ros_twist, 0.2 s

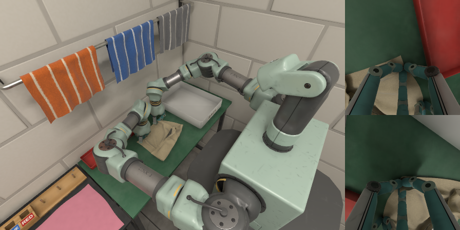R 589 -132 832, 6 0 -100, -100 2 -6, 1, tips 0 -8 142, 8 2 143, -8 4 143. L 572 11 832, 17 3 -98, 97 19 17, 4, tips 0 12 145, 8 -3 143, -8 -3 143. Base. Camera 49 362 1625, 45 -53 -72, -78 -62 -3

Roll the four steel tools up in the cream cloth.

right_twist: {linear: {x: -0.007, y: 0.004, z: 0.002}, angular: {x: 0.00, y: 0.00, z: 0.00}}
right_gripper: {position: 0.027}
right_thumb: {thumb_x: 0.000, thumb_y: 0.006, thumb_z: 0.001}
right_index: {index_x: -0.006, index_y: -0.003, index_z: -0.007}
right_middle: {middle_x: 0.000, middle_y: 0.000, middle_z: 0.000}
left_twist: {linear: {x: -0.003, y: -0.006, z: 0.000}, angular: {x: 0.00, y: 0.00, z: 0.00}}
left_gripper: {position: 0.000}
left_thumb: {thumb_x: 0.000, thumb_y: -0.051, thumb_z: -0.038}
left_index: {index_x: -0.077, index_y: 0.042, index_z: -0.053}
left_middle: {middle_x: 0.067, middle_y: 0.041, middle_z: -0.053}
cmd_vel: {linear: {x: 0.000, y: 0.000}, angular: {z: 0.00}}
